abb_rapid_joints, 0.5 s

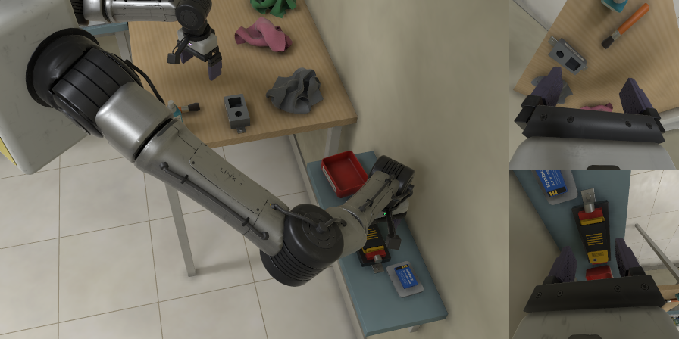R joints 17 63 -38 79 67 -68 -49, 415 -558 105, 0 0 -100, -82 58 0, 64. L joints 45 18 -65 94 48 -98 63, 477 47 187, 0 0 -100, 0 100 0, 94. Torso joints 545. Base. Camera -227 -784 1133, 45 41 -79, 66 -75 -2
T_ROB_R: MoveAbsJ [16.5,63.2,-37.6,78.7,66.8,-68.1,-48.9], vmax, fine, tool0;
T_ROB_R: g_MoveTo 64.0;
T_ROB_L: MoveAbsJ [44.9,18.3,-64.9,93.8,47.9,-98.1,62.6], vmax, fine, tool0;
T_ROB_L: g_MoveTo 94.0;
Set_torso [545.4];
Set_base [0.0,0.0,0.0];

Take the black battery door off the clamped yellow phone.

T_ROB_R: MoveAbsJ [17.8,58.7,-38.8,73.6,64.4,-66.6,-49.7], vmax, fine, tool0;
Set_base [0.0,0.1,0.0];
